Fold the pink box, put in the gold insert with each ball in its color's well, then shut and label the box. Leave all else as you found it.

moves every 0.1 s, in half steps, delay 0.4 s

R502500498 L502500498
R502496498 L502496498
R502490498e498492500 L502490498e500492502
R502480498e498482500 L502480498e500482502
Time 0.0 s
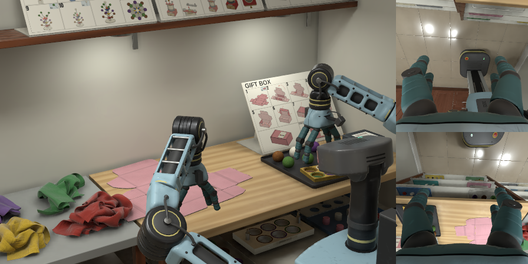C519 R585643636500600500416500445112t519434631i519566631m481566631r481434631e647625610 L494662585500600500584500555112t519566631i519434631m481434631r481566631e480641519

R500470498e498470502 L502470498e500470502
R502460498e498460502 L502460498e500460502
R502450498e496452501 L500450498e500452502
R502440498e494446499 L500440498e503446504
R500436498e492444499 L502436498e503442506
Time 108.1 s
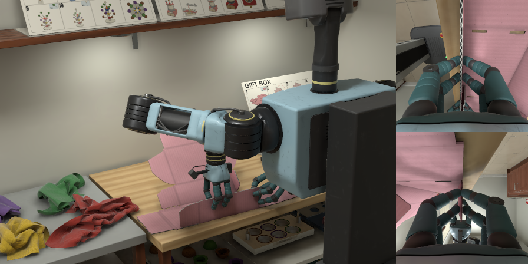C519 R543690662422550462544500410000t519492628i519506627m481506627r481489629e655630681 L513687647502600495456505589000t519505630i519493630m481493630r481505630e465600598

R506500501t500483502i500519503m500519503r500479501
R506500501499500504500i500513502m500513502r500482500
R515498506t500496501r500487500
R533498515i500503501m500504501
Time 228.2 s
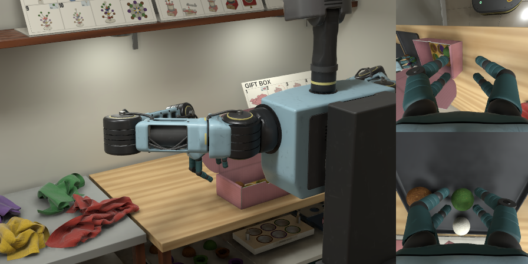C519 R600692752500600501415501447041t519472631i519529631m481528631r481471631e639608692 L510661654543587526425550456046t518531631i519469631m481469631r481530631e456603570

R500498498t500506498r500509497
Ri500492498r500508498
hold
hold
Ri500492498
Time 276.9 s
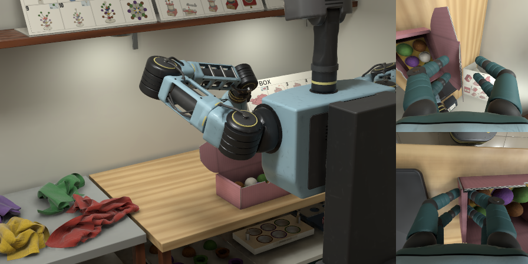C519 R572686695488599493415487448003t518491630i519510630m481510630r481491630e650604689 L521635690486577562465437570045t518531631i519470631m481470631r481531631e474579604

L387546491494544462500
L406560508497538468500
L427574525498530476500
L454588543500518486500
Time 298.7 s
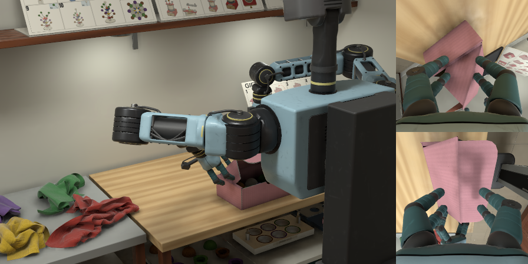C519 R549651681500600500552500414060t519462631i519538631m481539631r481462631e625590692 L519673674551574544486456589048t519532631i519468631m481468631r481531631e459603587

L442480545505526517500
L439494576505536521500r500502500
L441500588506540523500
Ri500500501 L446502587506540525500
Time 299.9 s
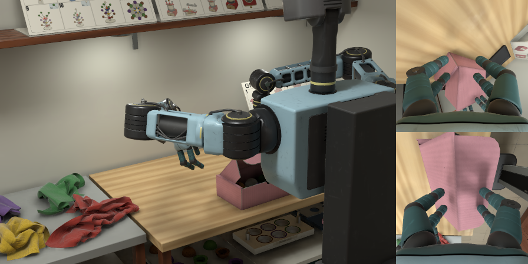C519 R549656681500600500553500415060t519462631i519538631m481539631r481462631e625592692 L499667690547583530529453583046t519531631i519469631m481469631r481531631e466604600

L543532546506538527500
L551534545506536525500
R502502498 L561538541508534523500
R500510500i500499499 L570540532507524517500
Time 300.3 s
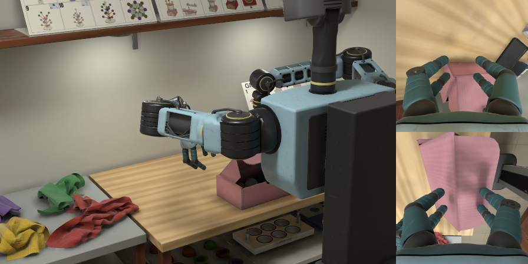C519 R549656681500600500553500415060t519462631i519538631m481539631r481462631e625592692 L503672700540589523557456570046t519531631i519469631m481469631r481531631e475606612

R500518500 L578544521
R498526502 L581542512
R497528505502500502500i500499500 L582542506
R495528507504500501500 L564528494
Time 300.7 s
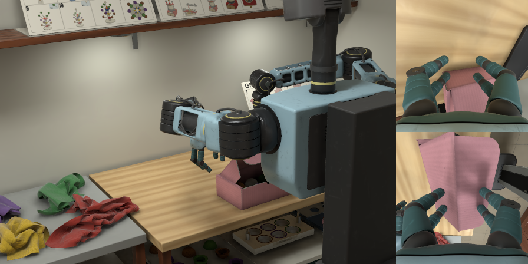C519 R549656681500600500553500415060t519462631i519538631m481539631r481462631e625592692 L511677707532593518575463555046t519531631i519469631m481469631r481531631e488610622

R493526509507500503500 L544516485
R492524511507500503500 L522506483
R490524514m500498501
R488524516 L503500493
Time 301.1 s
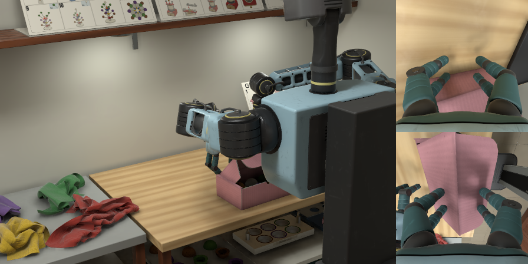C519 R549659682500600500553500415060t519462631i519538631m481539631r481462631e625594692 L523685710529594518580466550046t519531631i519469631m481469631r481531631e498613627

R488524516
R493524509507500505500 L502498498
R498526500516500510500i500497500m500496500
R503528493522500515500i500496501
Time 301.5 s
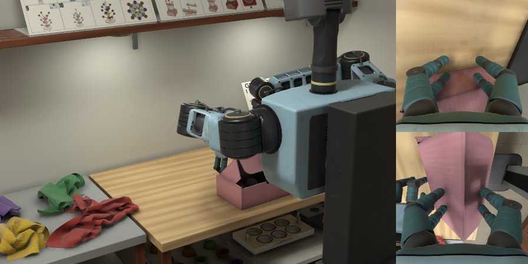C519 R548663683499600503553503415061t519462631i519539631m481540631r481462631e624596693 L529687708529594518580466550046t519531631i519469631m481469631r481531631e497614626

R504528489525500516500m500495500
R506524487527500516500i500496501
R508520487527500516500i500496500e510498500
R510518484527500516500i500496500
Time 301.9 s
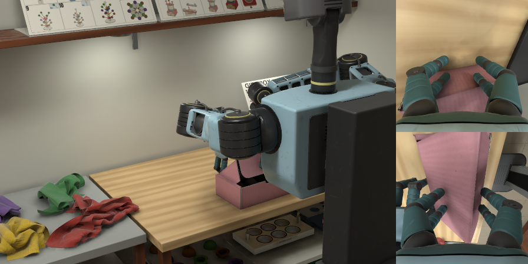C519 R547667686497600505553506415061t519462631i519540631m481540631r481462631e623597693 L529687708529594518580466550046t519531631i519469631m481468631r481531631e497614626

R509516482525500516500m500496500 Lm500501499
R506512485518500513500
hold
Lm500501500
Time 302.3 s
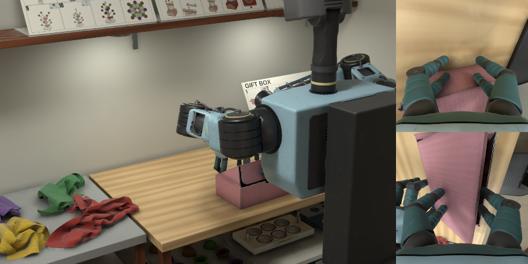C519 R548671684488597519552522417060t519462631i519538632m481538631r481462631e625598693 L529687708529594518580466550046t519531631i519469631m481468631r481531631e497614626

Rm500498500
Rt500501501i500499500
Rm500499500
R503502493495500497500r500501500
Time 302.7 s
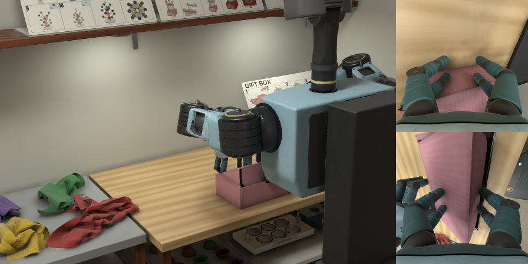C519 R549673682481594530549535421059t519462631i519537631m481537631r481461631e627598693 L529687708529594518580466550046t519531631i519469631m481469631r481531631e498613626

R506502487486500490500
R509504482476500486500i500500499m500499500
R509506480469500480500
R509512482469500480500t500504499i500494499m500494499r500506500
R506518487471500482500t500506499i500491499m500491499r500510499 Lm500499500
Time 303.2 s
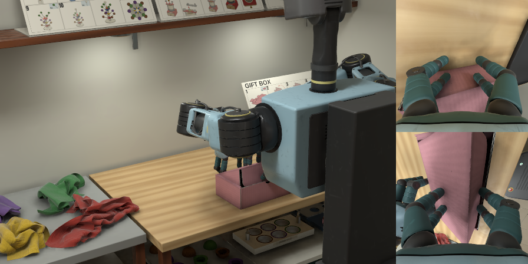C519 R549673682481594530550535421059t519461632i519537631m481537631r481461631e627598693 L529687708529594518580466550046t519531631i519469631m481469631r481531631e498613626

R504524489478500487500t500507499m500493499r500511499
R503526491t500508499i500490499m500490499r500513499
R503524493491500495500t500506499i500492499m500492499r500510499
Rt500503500i500495500m500495500r500506500
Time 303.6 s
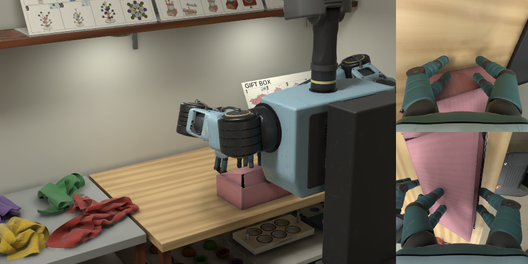C519 R550674680490598516552519417059t519461631i519536631m481535631r481461631e626599693 L529687708529594518580466550046t519531631i519469631m481470631r481531631e497613626

Rt500499501i500499500m500499500r500502500
R500506498t500497501i500505501m500505501r500498501
Rt500497501i500506501r500497501
Rt500496500m500506500
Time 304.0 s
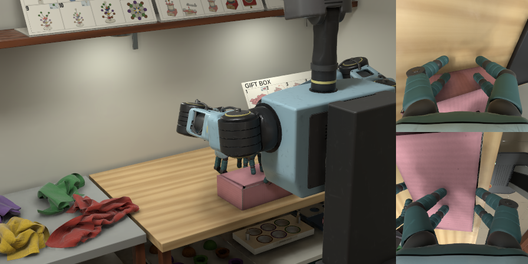C519 R551677678495600508553509415049t519466630i519531631m481531631r481466630e625601693 L529687708529594518580466550046t519531631i519469631m481469631r481531631e497613626

Rt500502500i500497500m500496500r500503500
Rt500502500m500495500r500503500
Rt500497500i500505500m500505500r500494500
Rt500494500i500507500m500507500r500493500
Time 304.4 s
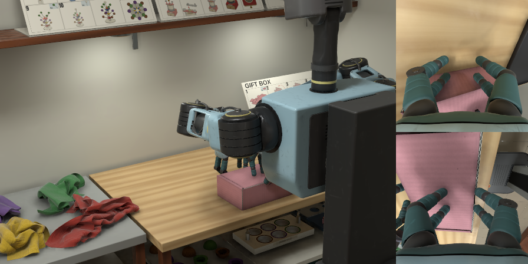C519 R551678678496600506553507415048t519467631i519531631m481532631r481467631e625601693 L529687708529594518580466550046t519531631i519469631m481469631r481531631e498613626

Ri500507500m500507500r500492500
Rt500496500i500503500m500503500r500493500
R500492498m500501500e494490499 L499492496
R500478498i500499500m500499500e496474499 L499476496e505476503
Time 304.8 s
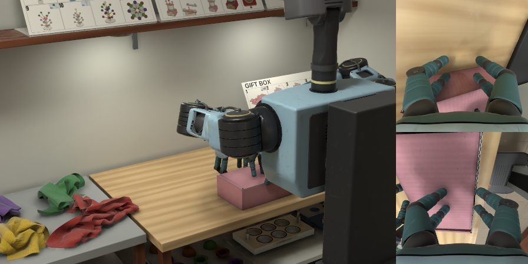C519 R551679678496600506553507415053t519465631i519534631m481535631r481466631e624601693 L529687708529594518580466550046t519531631i519469631m481469631r481531631e498613626

R500458498r500501500e496454501 L499458496e505458503
R500440498t500501500r500503500e498440500 L499438496e507440503
R502428498t500502500e498434500 L501428496e502434502
R502428498e500436500 L501426496e502436502
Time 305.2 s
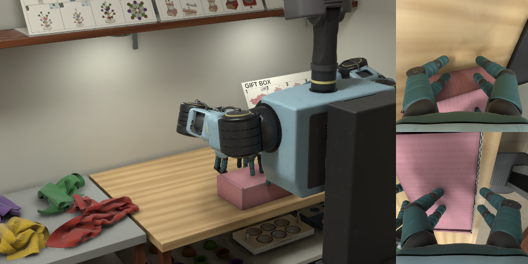C519 R551678678496600506553507415062t519460631i519539631m481539631r481459631e624601693 L529686708529594518580466550046t519531631i519469631m481469631r481531631e497613626

R500432498e500438500 L499430496e502440502
R500438498e498442500 L499436496e504442501
R499444496e496444501 L499444496e506446501
R499454496e494450501 L499456496e510454502
